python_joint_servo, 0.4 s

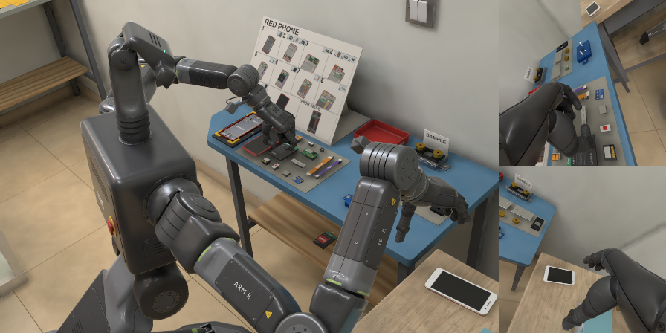R joints 51 78 -9 112 78 -94 23, 430 -425 247, 0 0 -100, 100 0 0, 96, tips 15 -12 123, 21 106 124, 4 106 125, -13 107 122, -28 104 102. L joints 85 62 -83 118 86 -53 -3, 439 166 68, 0 0 -100, -52 85 0, 15, tips 17 -26 106, 17 -69 107, 6 -43 74, -10 -40 66, -21 -39 59. Torso joints 225. Base. Camera -128 -988 993, 30 74 -60, 88 -45 -12
right.servo_j([0.894, 1.353, -0.160, 1.954, 1.367, -1.637, 0.410])
right.gripper.move(0.096)
right.move_thumb(0.015, -0.012, 0.123)
right.move_index(0.021, 0.106, 0.124)
right.move_middle(0.004, 0.106, 0.125)
right.move_ring(-0.013, 0.107, 0.122)
right.move_little(-0.028, 0.104, 0.102)
left.servo_j([1.479, 1.078, -1.446, 2.059, 1.495, -0.924, -0.055])
left.gripper.move(0.015)
left.move_thumb(0.017, -0.026, 0.106)
left.move_index(0.017, -0.069, 0.107)
left.move_middle(0.006, -0.043, 0.074)
left.move_ring(-0.010, -0.040, 0.066)
left.move_little(-0.021, -0.039, 0.059)
torso.move(0.225)
base.move(0.000, 0.000, 0.000)

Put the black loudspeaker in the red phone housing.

right.servo_j([0.902, 1.351, -0.162, 1.953, 1.366, -1.643, 0.410])
left.servo_j([1.406, 1.185, -1.464, 1.973, 1.788, -0.925, -0.640])
left.gripper.move(0.016)
left.move_thumb(0.017, -0.025, 0.106)
left.move_middle(0.006, -0.043, 0.075)
left.move_ring(-0.010, -0.041, 0.066)
torso.move(0.224)
